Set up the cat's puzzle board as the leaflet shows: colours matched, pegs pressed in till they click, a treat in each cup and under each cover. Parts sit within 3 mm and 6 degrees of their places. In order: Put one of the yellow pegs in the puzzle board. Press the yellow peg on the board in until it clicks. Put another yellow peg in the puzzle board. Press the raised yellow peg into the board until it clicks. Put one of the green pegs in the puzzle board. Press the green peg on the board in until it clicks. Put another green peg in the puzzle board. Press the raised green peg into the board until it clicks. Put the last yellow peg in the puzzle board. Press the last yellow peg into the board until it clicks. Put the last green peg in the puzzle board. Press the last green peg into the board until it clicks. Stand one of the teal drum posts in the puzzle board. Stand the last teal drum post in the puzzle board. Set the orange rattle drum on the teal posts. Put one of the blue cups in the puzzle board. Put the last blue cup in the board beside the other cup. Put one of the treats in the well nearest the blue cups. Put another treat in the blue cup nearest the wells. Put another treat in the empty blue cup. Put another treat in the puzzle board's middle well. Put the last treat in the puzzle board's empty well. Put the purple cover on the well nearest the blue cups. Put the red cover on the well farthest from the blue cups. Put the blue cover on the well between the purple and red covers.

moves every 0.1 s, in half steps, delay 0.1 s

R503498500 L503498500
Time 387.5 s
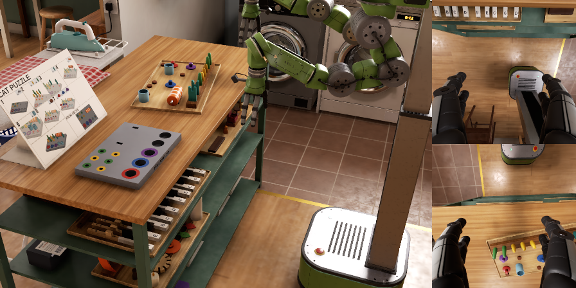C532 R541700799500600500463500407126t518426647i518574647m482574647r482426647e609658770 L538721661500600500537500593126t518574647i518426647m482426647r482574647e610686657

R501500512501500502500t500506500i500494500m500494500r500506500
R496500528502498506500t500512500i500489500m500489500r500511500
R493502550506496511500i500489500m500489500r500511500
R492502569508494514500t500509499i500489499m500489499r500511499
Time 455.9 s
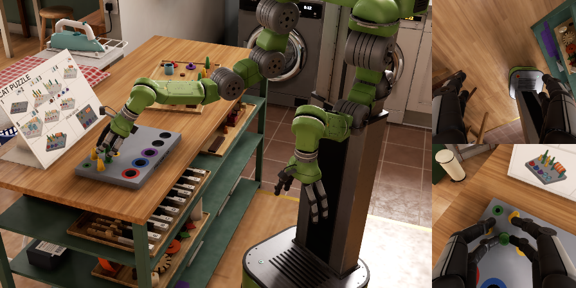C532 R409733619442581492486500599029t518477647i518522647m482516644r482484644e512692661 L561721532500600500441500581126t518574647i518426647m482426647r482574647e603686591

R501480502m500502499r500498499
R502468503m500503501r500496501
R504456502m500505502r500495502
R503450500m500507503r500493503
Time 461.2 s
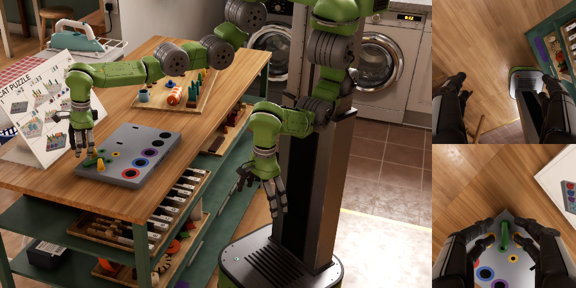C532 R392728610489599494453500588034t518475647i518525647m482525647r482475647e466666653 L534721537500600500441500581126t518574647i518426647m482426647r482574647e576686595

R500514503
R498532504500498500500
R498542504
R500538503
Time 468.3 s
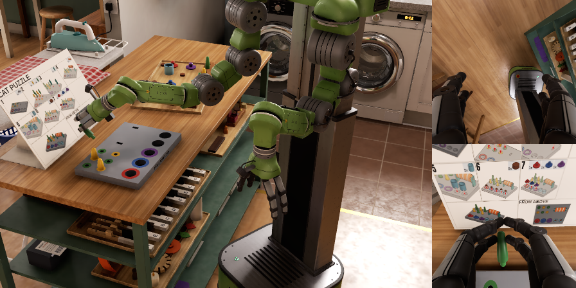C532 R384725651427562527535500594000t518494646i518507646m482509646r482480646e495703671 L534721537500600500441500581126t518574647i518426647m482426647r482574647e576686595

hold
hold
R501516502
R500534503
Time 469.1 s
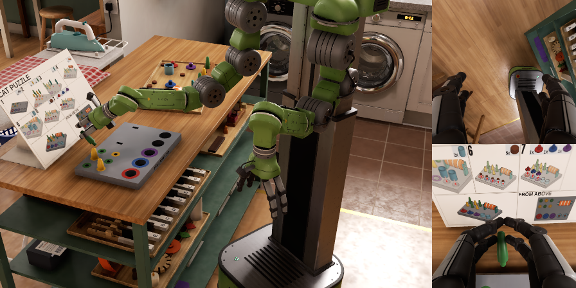C532 R384733651427562528536500593000t518494646i518507646m482509646r482480646e497705672 L534721537500600500441500581126t518574647i518426647m482426647r482574647e576686595

R509502498
R515498496
R516490495
R516484495
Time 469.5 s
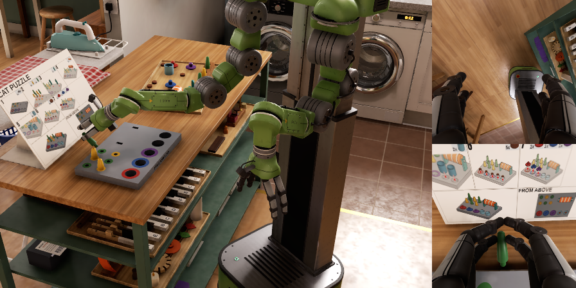C532 R386734651426562528536500593000t518494646i518507646m482509646r482480646e498706672 L534721537500600500441500581126t518574647i518426647m482426647r482574647e576686595

R516484495
R519486495
R521486494
R521488494
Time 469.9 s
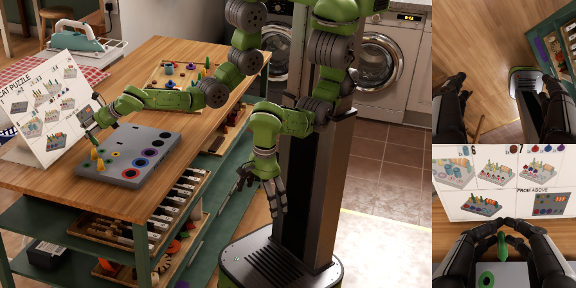C532 R389731649426562528535500594000t518494646i518507646m482509647r482480646e500706672 L534721537500600500441500581126t518574647i518426647m482426647r482574647e576686595

R522490493
R522490493
R522494493i500496499
R524498492
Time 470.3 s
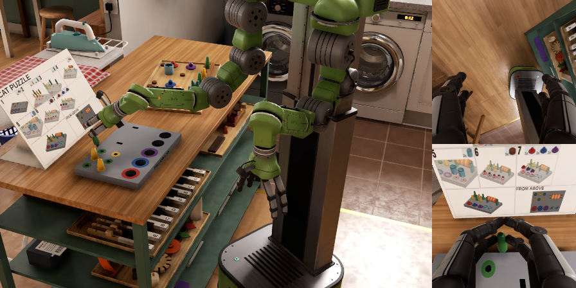C532 R394729648426562528535500594000t518494646i518507646m482509647r482480646e503706672 L534721537500600500441500581126t518574647i518426647m482426647r482574647e576686595

R524498492
R525498493i500496498
R525498493
R525502493
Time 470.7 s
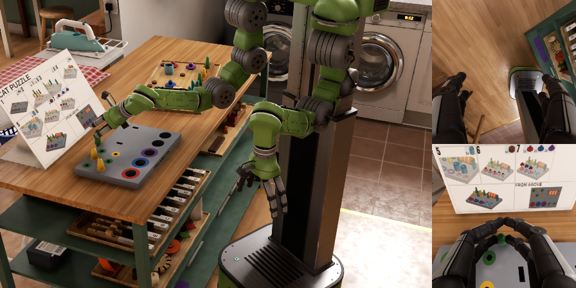C532 R399729646426561528535500594000t518494646i518507646m482509646r482481646e505707673 L534721537500600500441500581126t518574647i518426647m482426647r482574647e576686595

R524504492
R521504494
R515504496
R506500498
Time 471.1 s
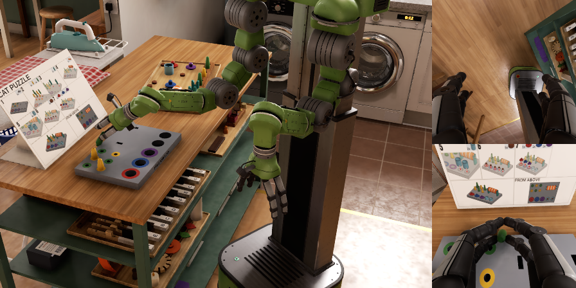C532 R403730644426562528535500594000t518494646i518507646m482509646r482481646e508708674 L534721537500600500441500581126t518574647i518426647m482426647r482574647e576686595

R501488502
R500474503
R501458502i500497499
R501452502t500502499
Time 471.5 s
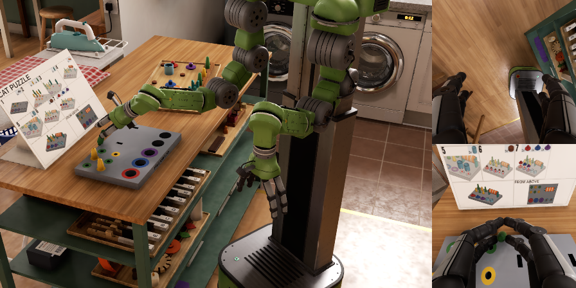C532 R403725644426562528535500593000t518494646i518507646m482509646r482481646e508706673 L534721537500600500441500581126t518574647i518426647m482426647r482574647e576686595

R501466502
R501486502
hold
hold
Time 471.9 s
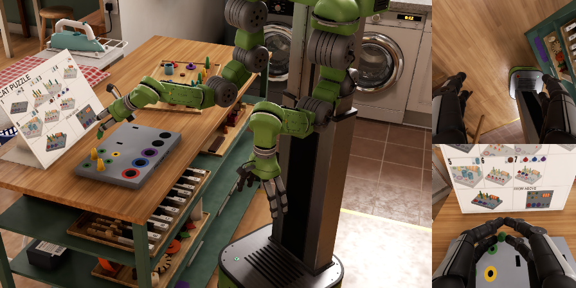C532 R403721644426562528535500594000t518494646i518507646m482509646r482481646e507705673 L534721537500600500441500581126t518574647i518426647m482426647r482574647e576686595

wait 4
R500500503
hold
R501498502
hold
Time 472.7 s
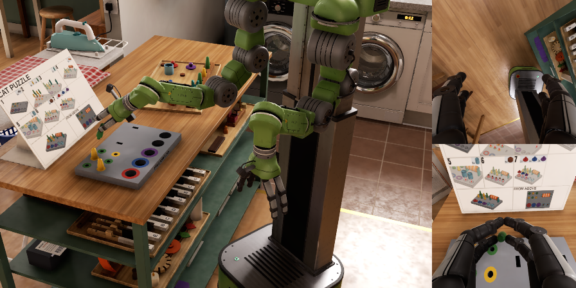C532 R403721644426562528536500593000t518494646i518507646m482509646r482481646e507705673 L534721537500600500441500581126t518574647i518426647m482426647r482574647e576686595

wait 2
R508488497499494496500t500501499i500498499m500497498
R513478490497488492500t500496500i500503500m500500499r500505500
R517474482495482486500t500491500i500509500m500504500
R519478473495476484500t500490501i500511501m500505501
